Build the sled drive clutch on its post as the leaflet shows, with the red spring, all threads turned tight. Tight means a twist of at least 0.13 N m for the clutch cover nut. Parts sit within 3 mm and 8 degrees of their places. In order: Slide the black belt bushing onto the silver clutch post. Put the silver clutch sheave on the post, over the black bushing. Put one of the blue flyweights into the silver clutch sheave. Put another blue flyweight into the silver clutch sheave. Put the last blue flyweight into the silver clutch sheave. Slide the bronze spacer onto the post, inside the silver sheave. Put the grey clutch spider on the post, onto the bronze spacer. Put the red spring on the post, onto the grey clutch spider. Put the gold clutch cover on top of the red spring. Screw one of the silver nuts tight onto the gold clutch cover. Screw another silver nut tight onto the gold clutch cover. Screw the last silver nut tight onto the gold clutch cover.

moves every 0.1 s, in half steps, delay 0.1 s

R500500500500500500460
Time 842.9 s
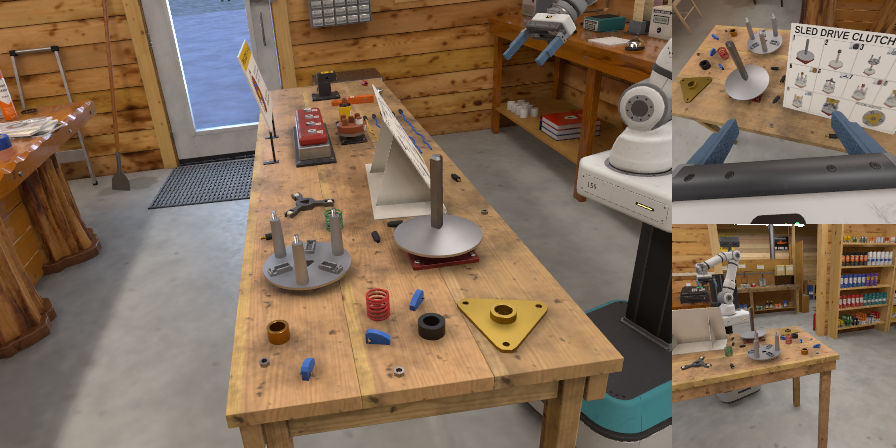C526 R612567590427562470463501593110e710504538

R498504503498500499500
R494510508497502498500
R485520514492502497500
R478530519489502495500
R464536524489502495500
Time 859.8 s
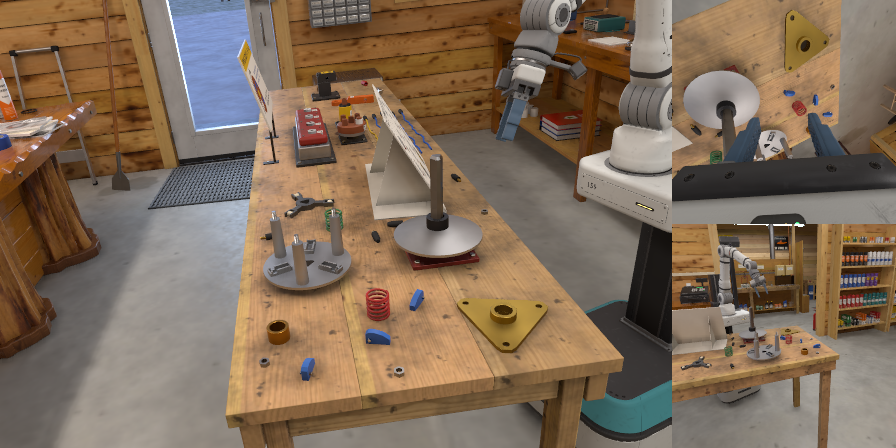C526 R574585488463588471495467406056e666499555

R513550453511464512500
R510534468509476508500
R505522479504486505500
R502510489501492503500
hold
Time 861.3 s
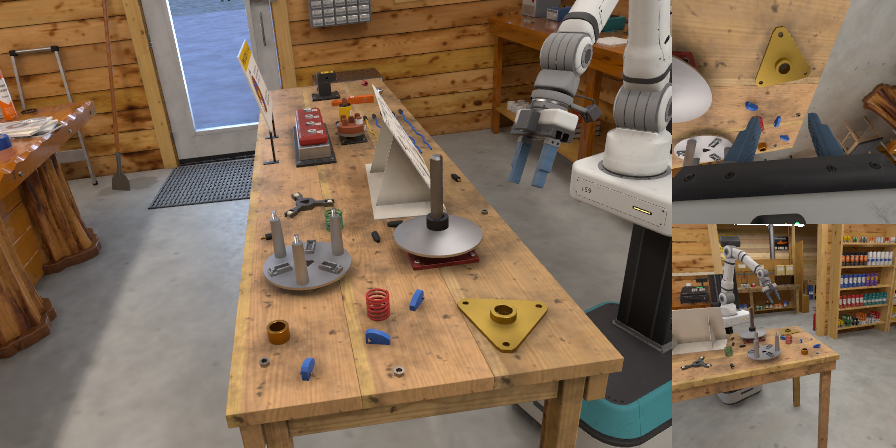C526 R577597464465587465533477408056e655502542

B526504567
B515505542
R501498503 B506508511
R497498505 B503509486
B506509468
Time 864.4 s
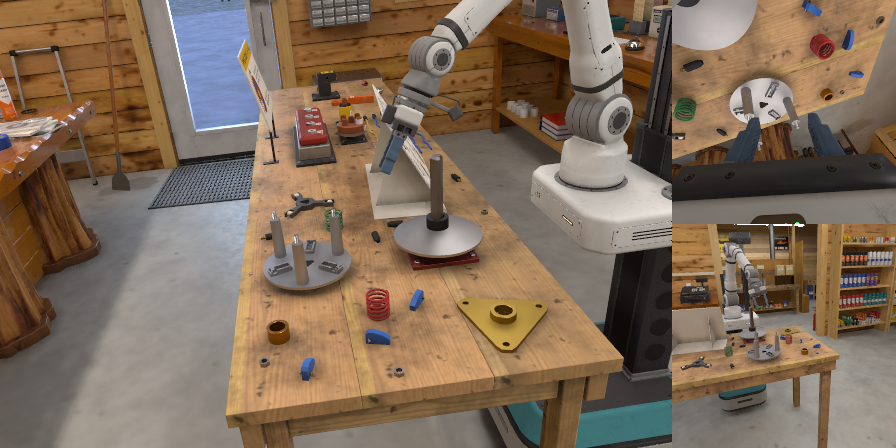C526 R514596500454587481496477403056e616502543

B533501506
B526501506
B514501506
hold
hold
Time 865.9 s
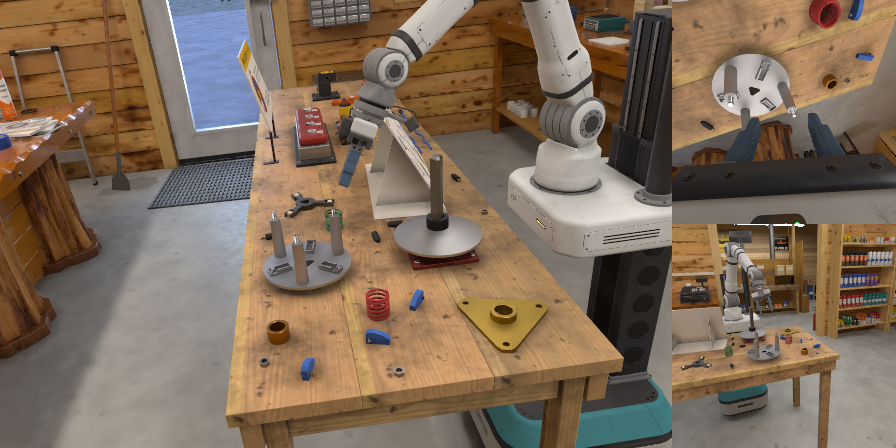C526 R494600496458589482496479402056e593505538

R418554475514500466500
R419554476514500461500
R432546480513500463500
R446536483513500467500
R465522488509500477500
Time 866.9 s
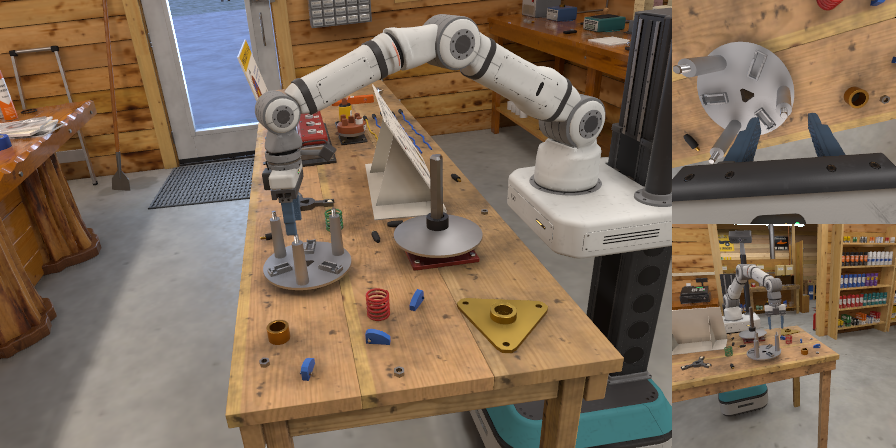C526 R469617488500600499491499400056e553542523

R500506500
R500516500
R500532500
R502542501
R502550501
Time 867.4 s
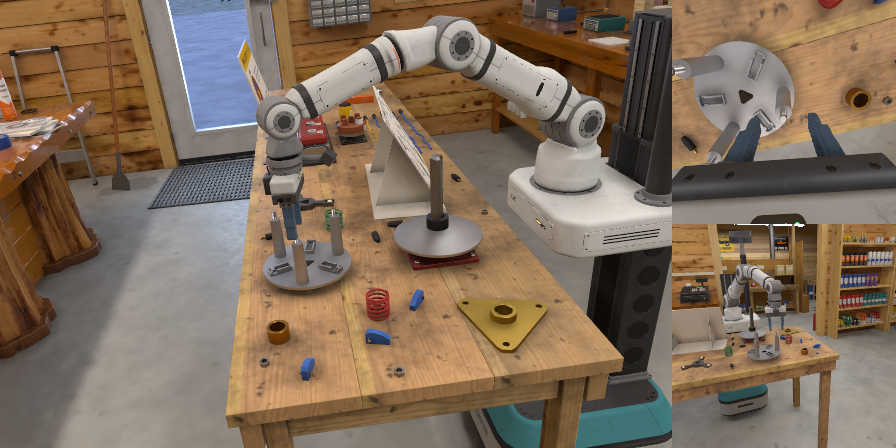C526 R469621487499600499491499400056e553543523

R500554500
R500556500
R500552500
R500544500
R502540501
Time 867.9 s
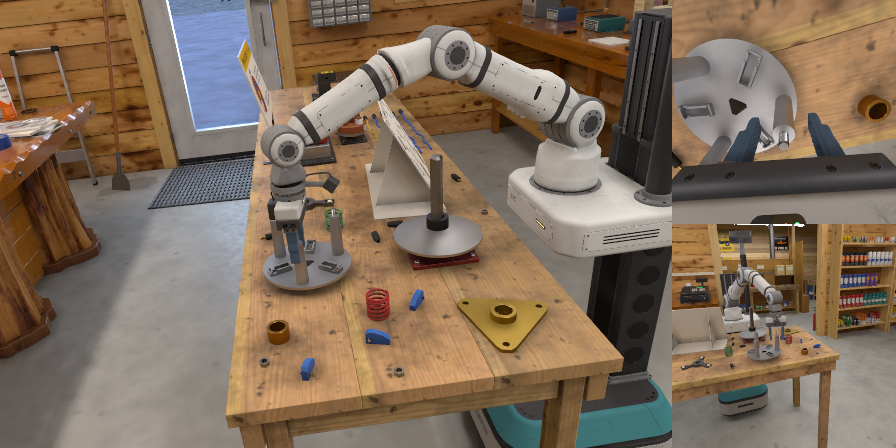C526 R469634487499600499491499400056e550547522

R502530501
R500520500
R500512500
R500508500
hold
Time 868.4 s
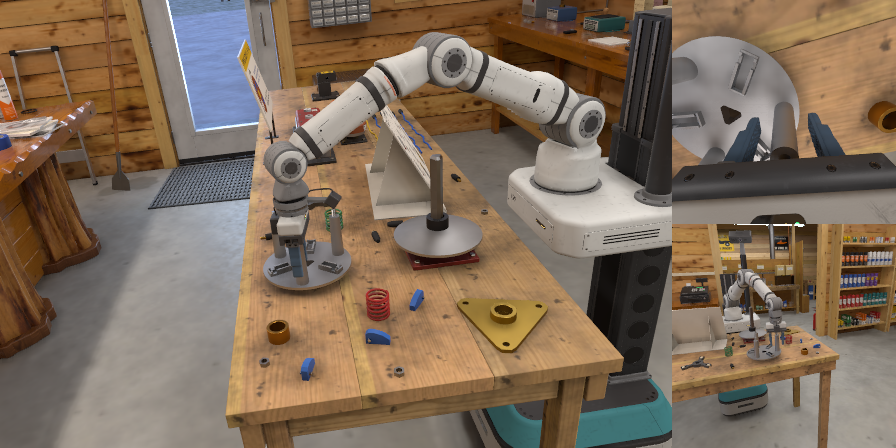C526 R469642487499600499491499400056e549550521

hold
R501500498500500500460
R501500498500500500460
R500498500500500500460
R500498500500500500460
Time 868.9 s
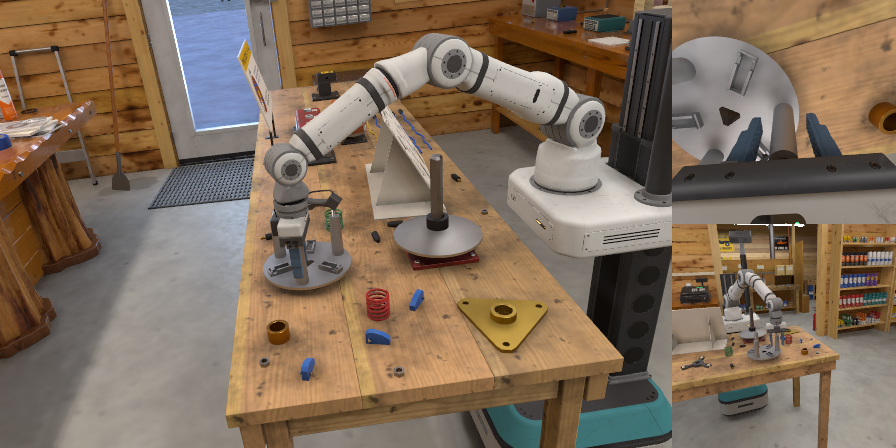C526 R469642487499600499491499400047e549550521

R500498500500500500460
R500500500500500500467
hold
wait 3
R502498501497500501500
R501494503494500501500
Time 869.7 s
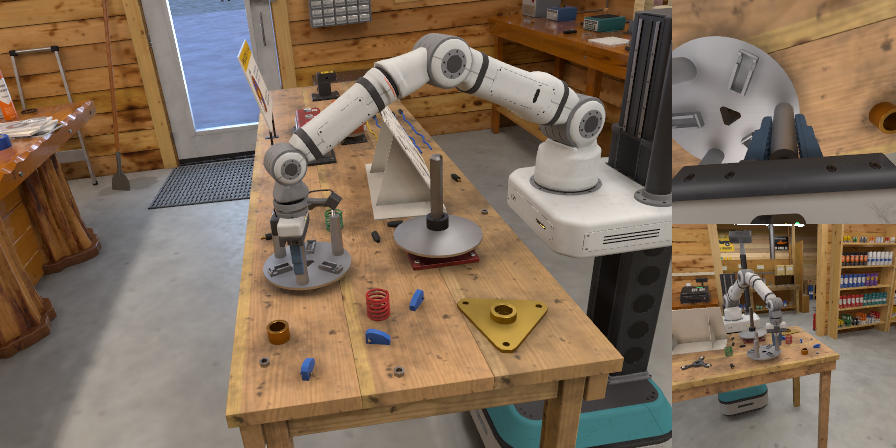C526 R469642487499600500491499400026e549550521

R501488506489500502500
R502482511483502503500
R501476516478502504500
R501472520474502502500
R501468523472500502500
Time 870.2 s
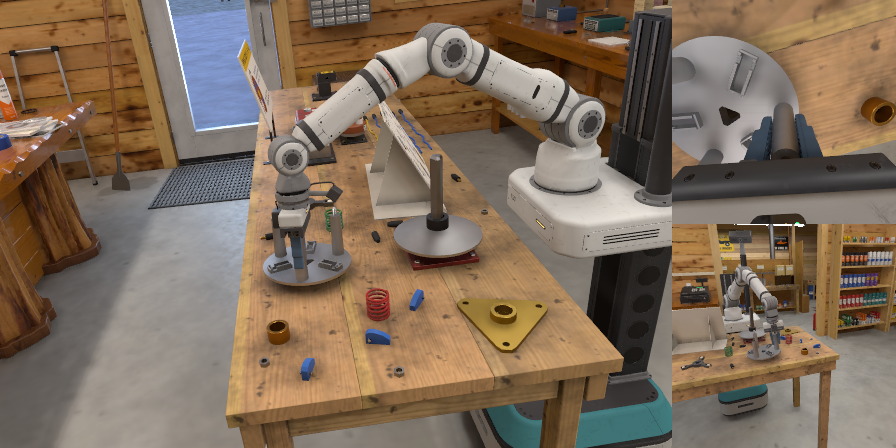C526 R469640489497599488491488401026e550545526

R503466524472500502500
R503462527472500502500
R503458527472500502500
R503456531469500503500
R505456532469502503500
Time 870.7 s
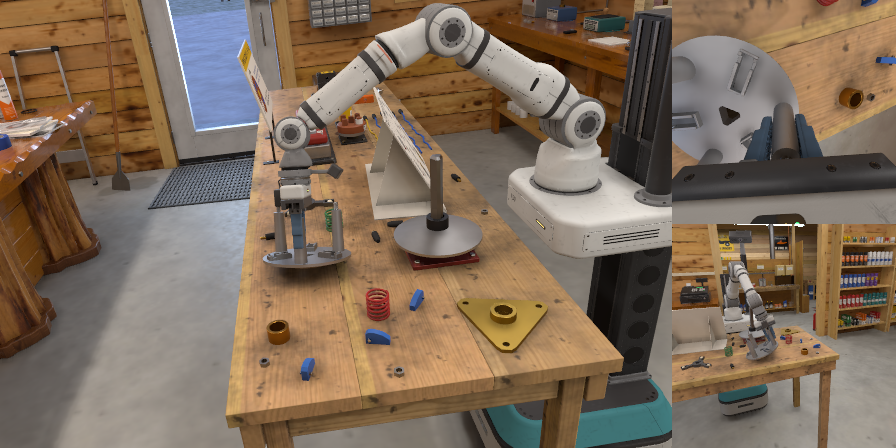C526 R469632494496593463492463407026e553537536

R503456531472502502500
R504458529474500502500
R503458524479500502500
R504458519484500501500
R502462511490500500500
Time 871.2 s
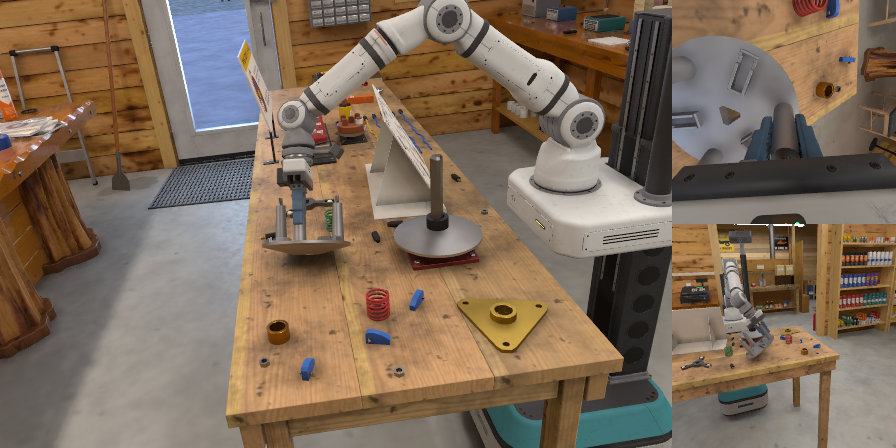C526 R470623502494582442493442419026e555532546

R503470507
R501478506
R503472507
hold
hold
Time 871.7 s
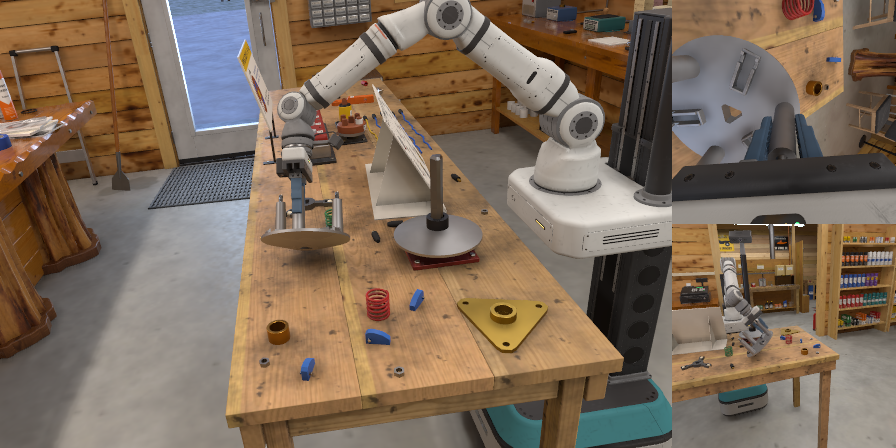C526 R470618503495578438493438422026e556531548

hold
hold
R503490502504500501500
hold
R503488502
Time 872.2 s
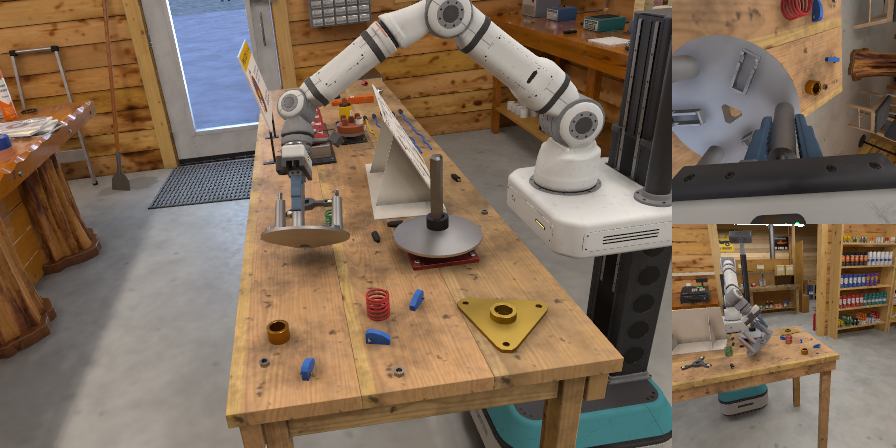C526 R470617503494579438493438422026e556530548

R502486504
R504482505
R507476505
R511470502
R514466505
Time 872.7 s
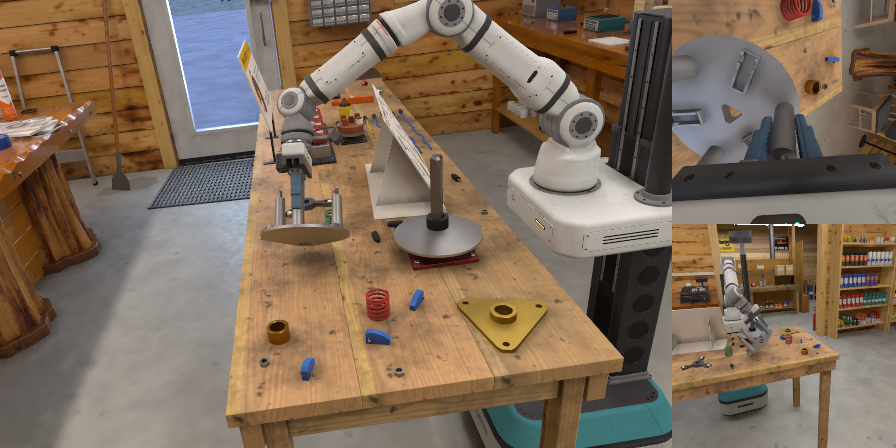C526 R470615503494579439493438421026e557529548

R518462505
R523454506503498499500
R530448506
R535442505
R542438507502498501500
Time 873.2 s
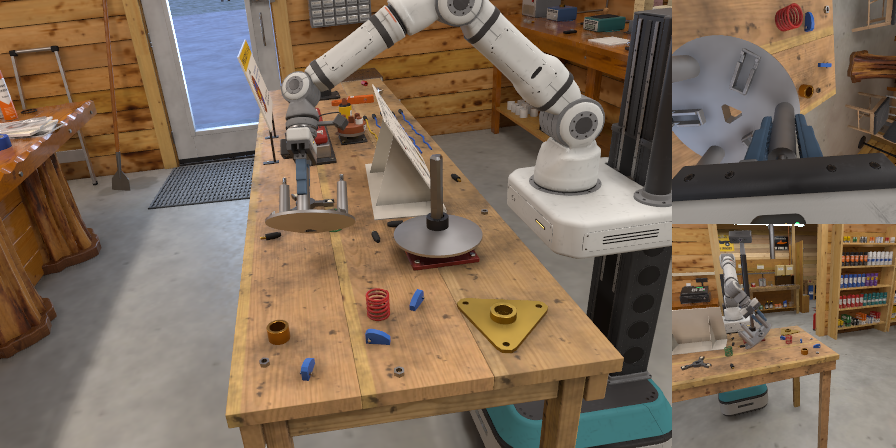C526 R474607504495579439494439421026e563524548

R546432507502496501500
R550430508503496499500
R555430509503496499500
R558428508503496502500
R561430510503494502500
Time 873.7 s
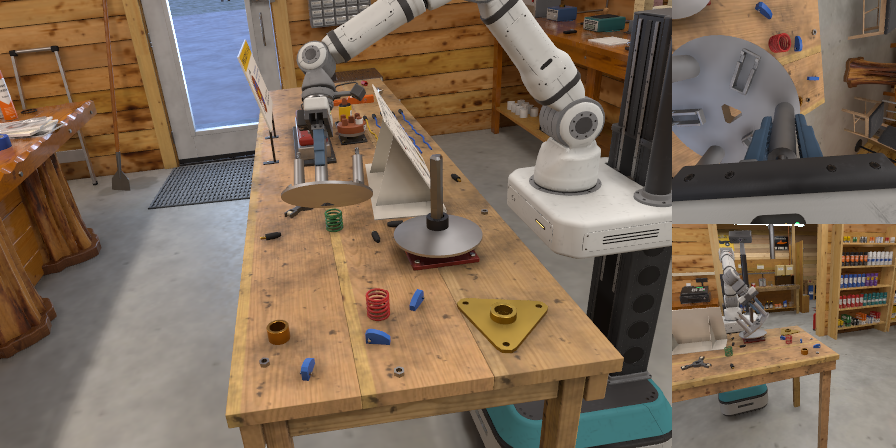C526 R486592505496579439496439421026e575514549

R561428510
R559430509503496499500
R560430508503496499500
R562432509503494499500
R562434509502494501500
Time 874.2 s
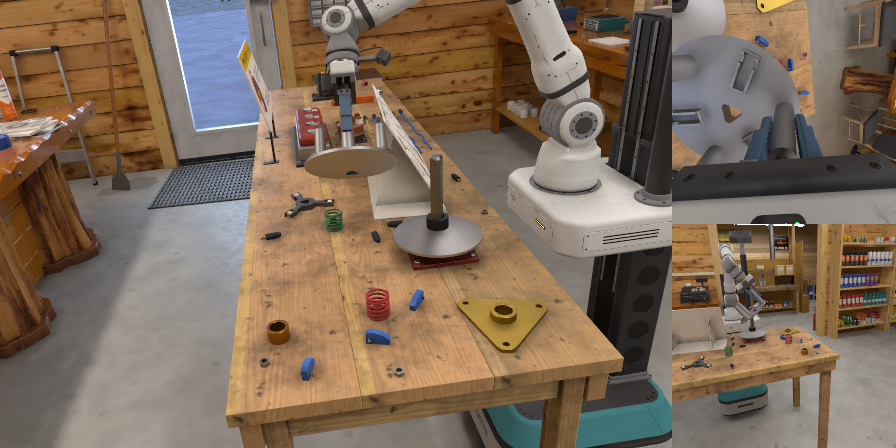C526 R501576507498580440499440420026e591505551

R562440509502494501500
R564448510503494499500
R565456511503494499500
R568464510503494499500
R568472510503494502500
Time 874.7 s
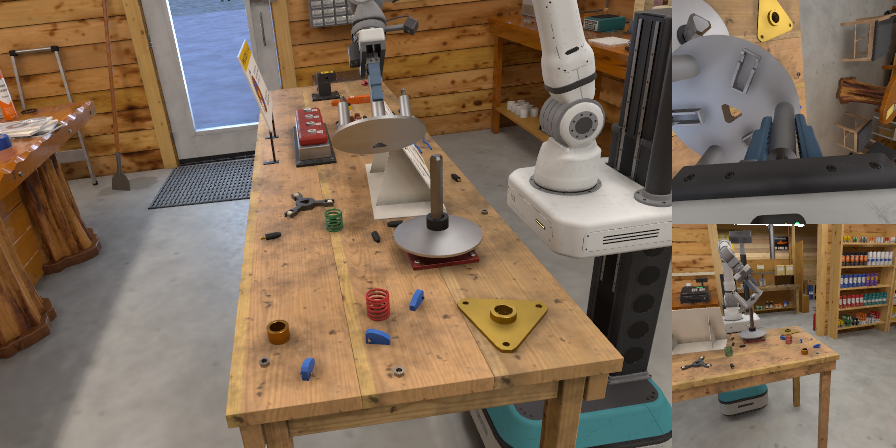C526 R517564509502580440503440420026e607499552

R568480510504494501500
R565486511503494499500
R561494510503494499500
R558500508
R550504508504496501500
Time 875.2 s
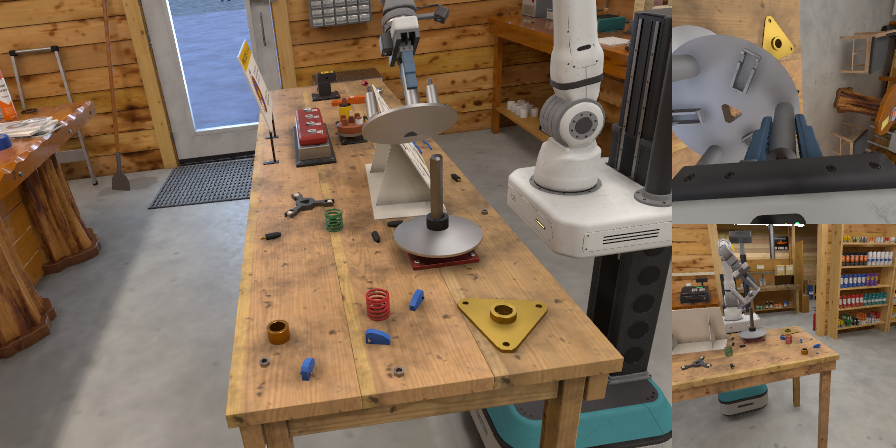C526 R534561511504580440507440420026e622497553

R546504507504494501500
R536504508
R530504506
R523500506502498501500
R515496506
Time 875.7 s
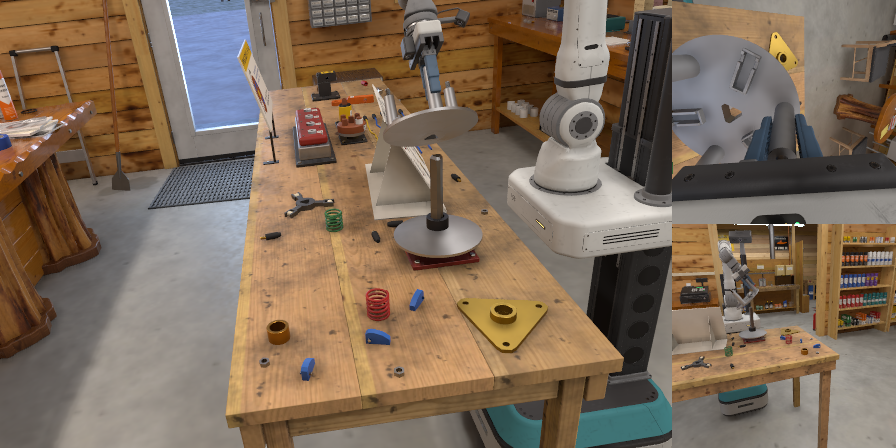C526 R545565512506580441509441420026e631496554

R509494504503498499500
R505494503
hold
hold
hold
hold
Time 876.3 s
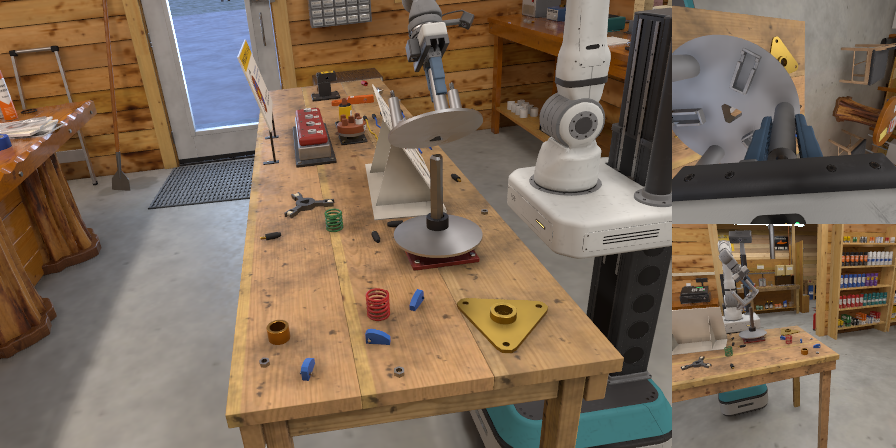C526 R547566512507580441510440421026e633496554

hold
R504490505
hold
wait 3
R501496503
R501500503
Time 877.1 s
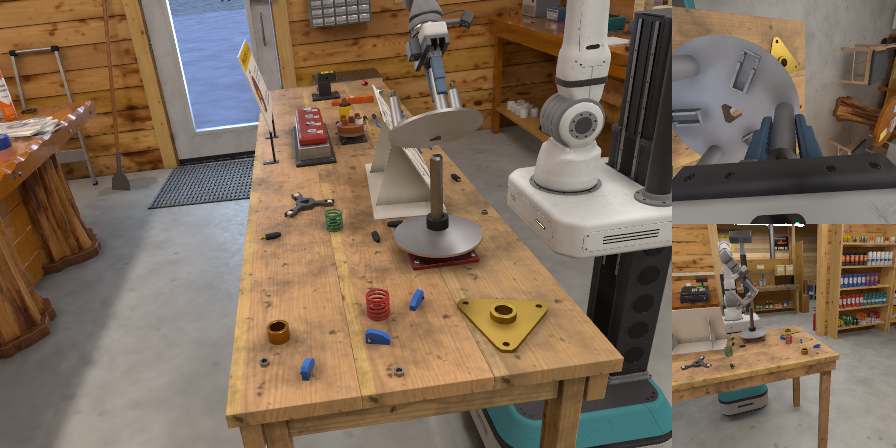C526 R547565513507580441510440421026e633496554

R501508503504500501500
R501514506
R501518506
R499516504
R501512503
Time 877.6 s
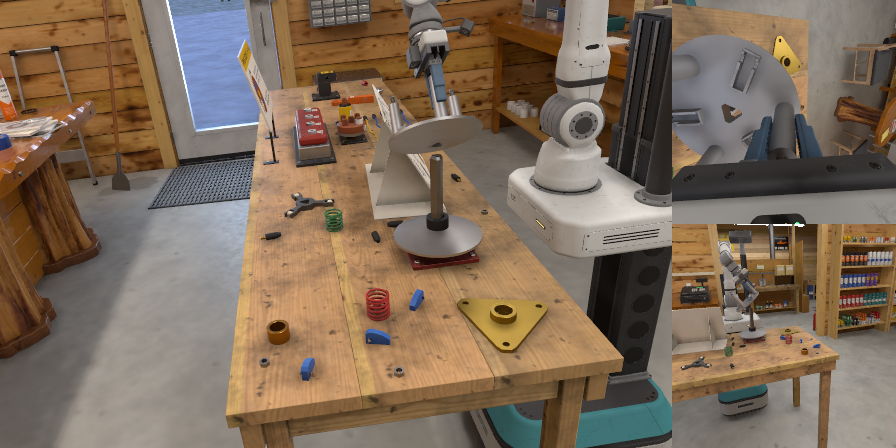C526 R547570513506580441511441420026e632496554

R502508504
R503506502506500502500
R503504499511500502500
R503502492515500503500
R502502487520500502500
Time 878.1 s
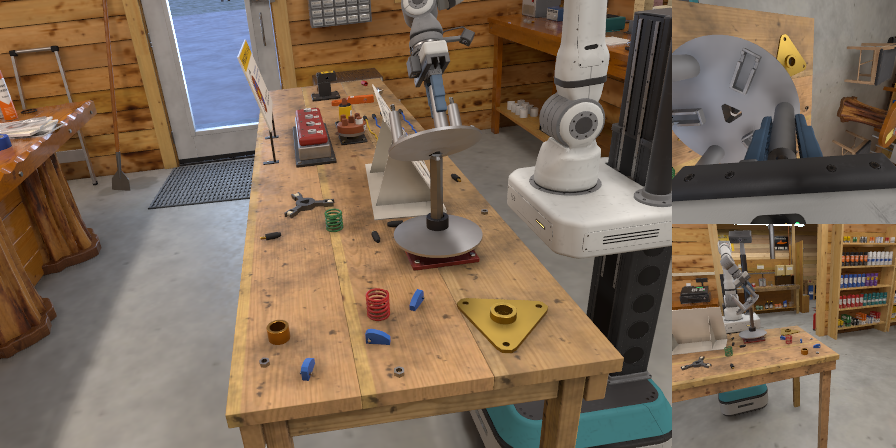C526 R547574512506582443511443419026e631496553

R502502482525500503500
R502502482527500504500
R502502482527500504500
R504504483528500502500
R502504482528498502500
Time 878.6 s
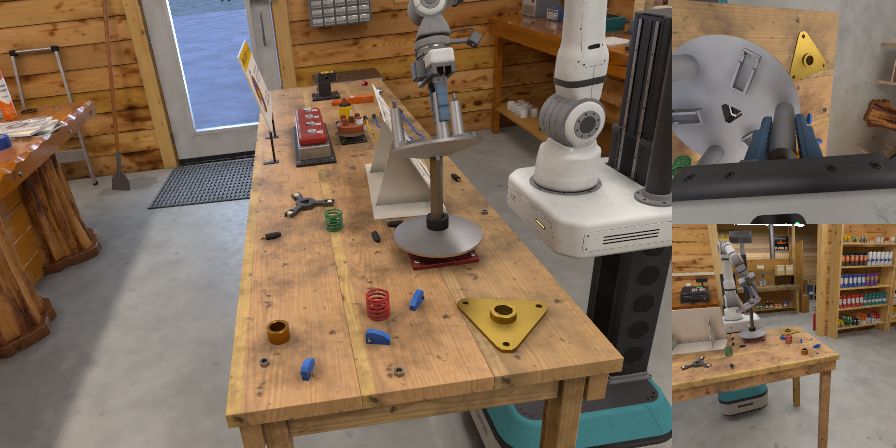C526 R547577508504592460512460409026e631496553

R503504485525498503500
R504502488523500501500
R504502491523500501500
R501500491520500502500
R500500493518500502500
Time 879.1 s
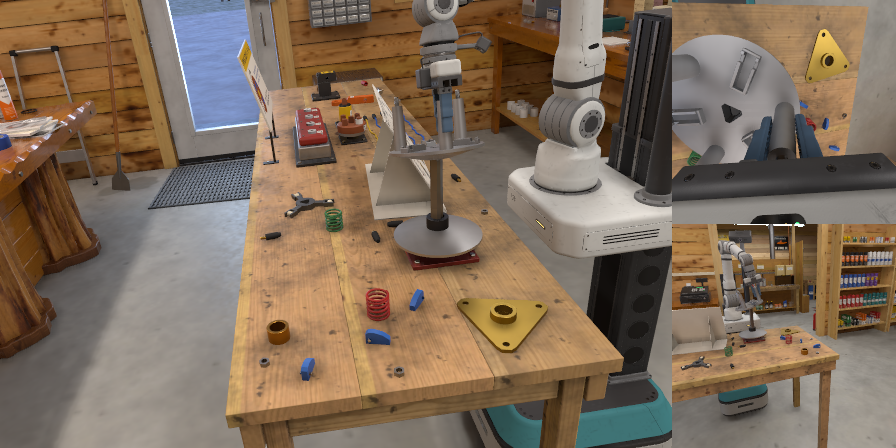C526 R548581503502597478512478403026e628496552

R502500494518500502500
R503500495518498502500
R503500495516498501500
R502500497514500500500
R501500496514500500500
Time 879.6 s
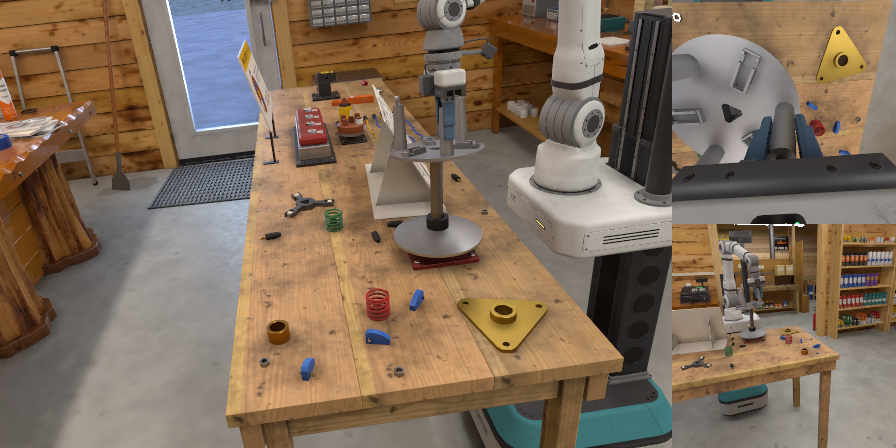C526 R548583501501599489513489401026e625497550

R503500495516500501500
R503500495515500503500
R502502497513500502500
R502502497512500501500
R502504497513500499500
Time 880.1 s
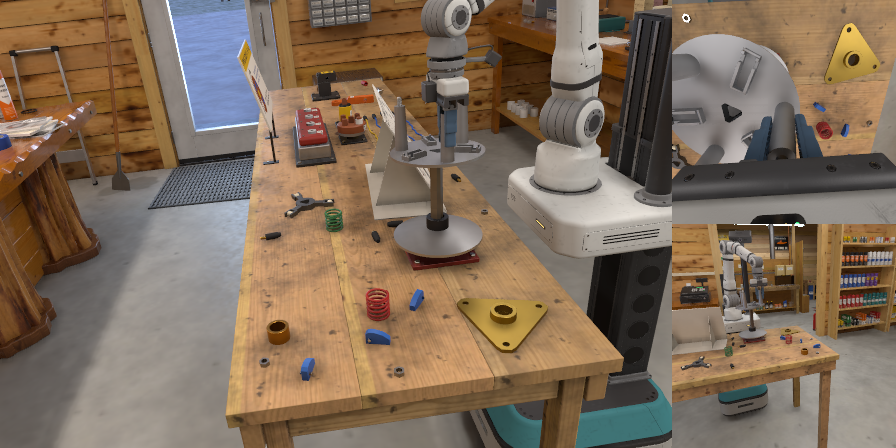C526 R548586499499600497512497401026e622497548

R502504497512498501500
R501506498510498500500
R501508498507500500500
R502512501
R503518499
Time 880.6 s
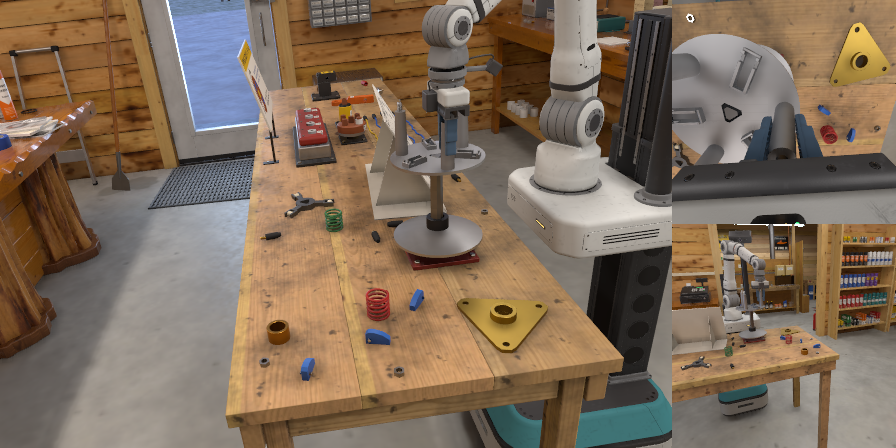C526 R548590499500600502512502401026e620497546

R503524499
R502528501
R502532501
R503536499
R503538499507500500500
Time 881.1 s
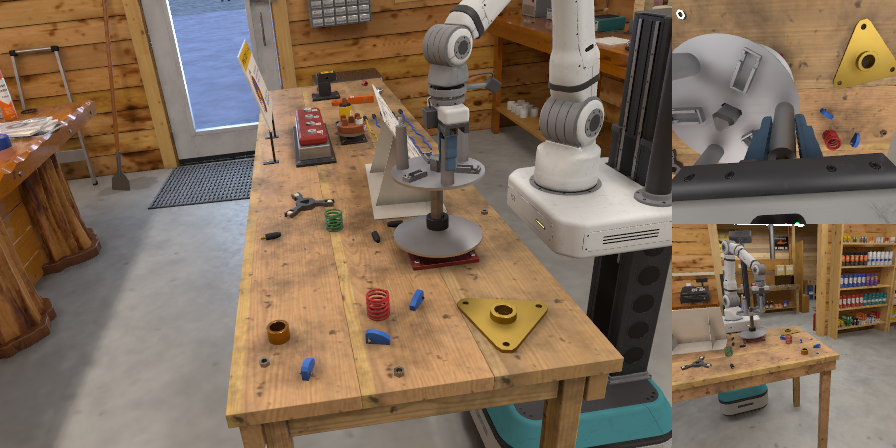C526 R548598499499600501512501401026e617498544

R503538499
R502536501
R502534501
R502530501
R503524502
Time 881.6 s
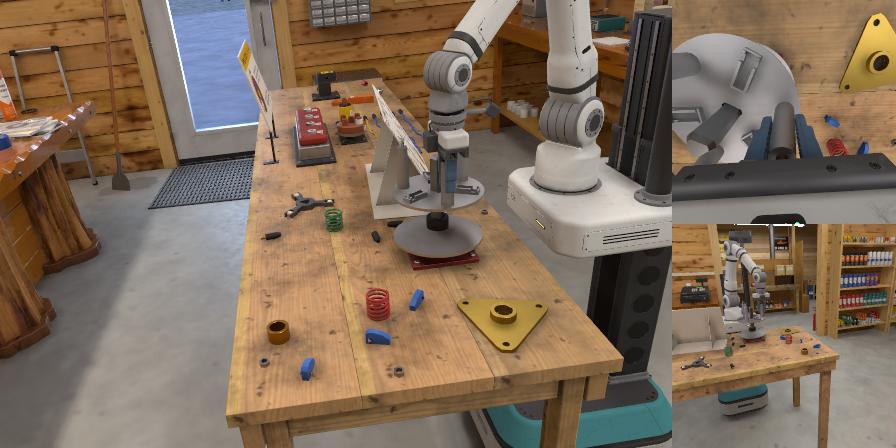C526 R548610499499600502513502401026e612499540

R503520502
R502514501
R502512501
R502506501
R502500501
